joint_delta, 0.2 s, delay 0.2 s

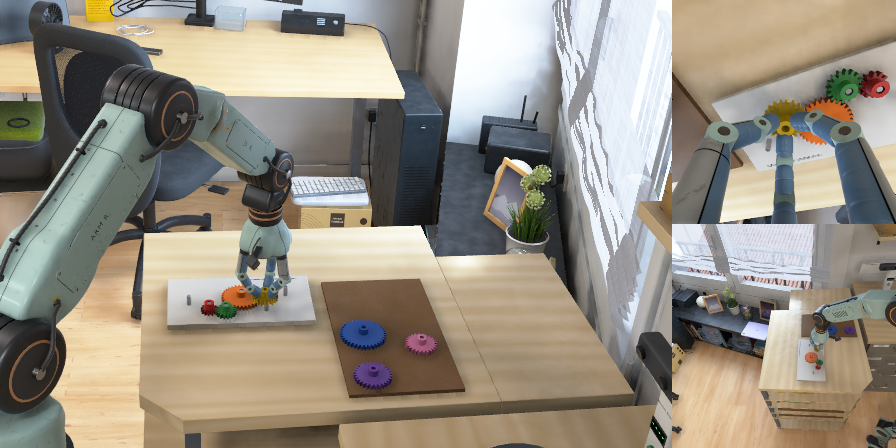R joints 8 43 85 0 46 -80, 581 -82 65, 4 -1 -100, 31 95 0, 12, tips 0 -13 147, 14 8 147, -12 7 146. Torso joints 321. Base. Camera -734 -706 1042, 81 31 -50, 38 -92 6

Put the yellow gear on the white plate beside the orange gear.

R500503498499499536488t500506497i491494495m507497497 B500500500
